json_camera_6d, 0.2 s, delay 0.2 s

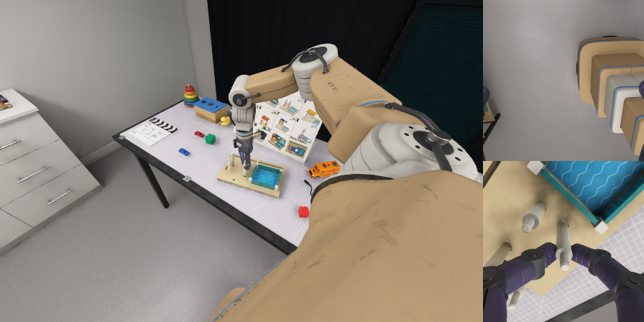R 13 13 750, 2 71 70, 32 66 -68, 7, tips 0 -12 145, 0 12 146. L -523 249 98, 0 71 71, 64 -54 54, 126, tips 0 75 146, 0 -74 147. Base. Head -50 45. Camera 1382, 0 -71 -71
{"right": {"position": [0.013, 0.013, 0.750], "rotation": [0.946, -0.241, 0.218, 0.324, 0.660, -0.677], "gripper": 0.007, "thumb": [0.000, -0.012, 0.145], "index": [0.000, 0.012, 0.146]}, "left": {"position": [-0.523, 0.249, 0.098], "rotation": [-0.765, -0.456, 0.455, 0.644, -0.540, 0.542], "gripper": 0.126, "thumb": [0.000, 0.075, 0.146], "index": [0.000, -0.074, 0.147]}, "base": [0.000, 0.000, 0.000], "head": [-0.871, 0.784]}

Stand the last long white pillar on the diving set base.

{"right": {"position": [0.013, 0.016, 0.753], "rotation": [0.945, -0.242, 0.218, 0.325, 0.652, -0.685], "gripper": 0.000, "thumb": [0.000, 0.002, 0.139], "index": [0.000, -0.011, 0.136]}, "left": {"position": [-0.523, 0.249, 0.098], "rotation": [-0.765, -0.456, 0.455, 0.644, -0.541, 0.541], "gripper": 0.126, "thumb": [0.000, 0.075, 0.146], "index": [0.000, -0.074, 0.147]}, "base": [0.000, 0.000, 0.000], "head": [-0.868, 0.783]}
